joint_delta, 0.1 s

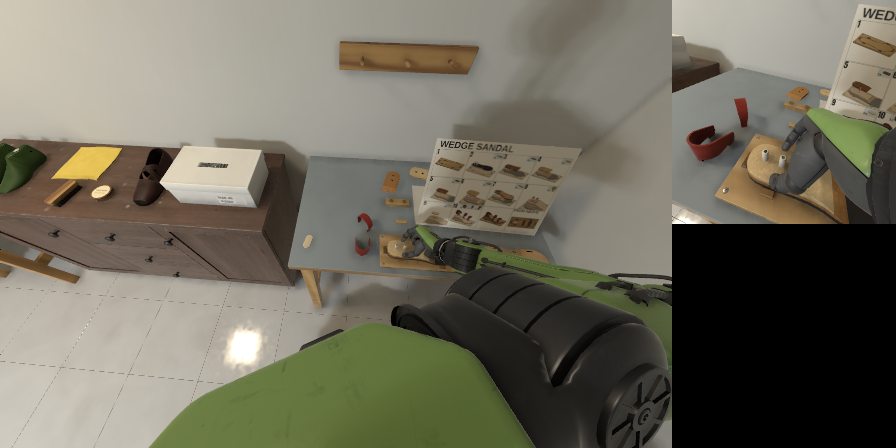R joints -47 63 114 -22 99, 333 -360 45, 20 37 -91, 89 -45 1, 25, tips 16 20 124, 15 74 125, 6 45 63, -10 42 56. Torso joints 769. Base. Head -22 58. Camera 114 -26 709, 49 -20 -85, -38 -93 0

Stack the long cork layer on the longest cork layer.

R499501500500501485t501510498i501490499m500500500r500500500 T498 B500500500
